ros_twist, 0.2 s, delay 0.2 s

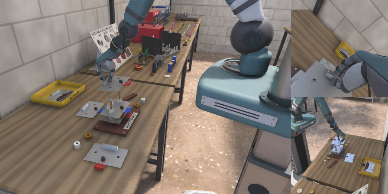R 551 121 193, -6 -5 -100, 96 27 -7, 7, tips 15 37 124, 23 59 126, 6 59 124. Base. Camera -23 687 552, 48 -73 -49, -83 -56 2

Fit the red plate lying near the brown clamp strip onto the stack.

twist: {linear: {x: -0.006, y: 0.001, z: -0.013}, angular: {x: 0.00, y: 0.00, z: 0.00}}
gripper: {position: 0.000}
thumb: {thumb_x: -0.007, thumb_y: 0.002, thumb_z: -0.004}
index: {index_x: 0.000, index_y: 0.000, index_z: 0.000}
middle: {middle_x: 0.000, middle_y: 0.000, middle_z: 0.000}
cmd_vel: {linear: {x: 0.000, y: 0.000}, angular: {z: 0.00}}
